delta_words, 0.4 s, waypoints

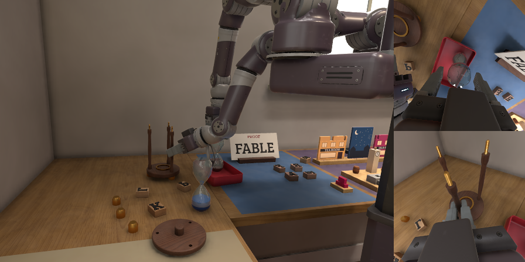R -81 259 857, -76 50 41, 47 0 88, 12. L 88 223 954, 0 100 0, 81 0 59, 74. Base. Camera 365, 1 21 98, 100 -3 0

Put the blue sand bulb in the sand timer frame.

R left 1 down 2 away 1 tipaway 0 close 12 L left 14 up 91 near 8 cw 1 B500500500
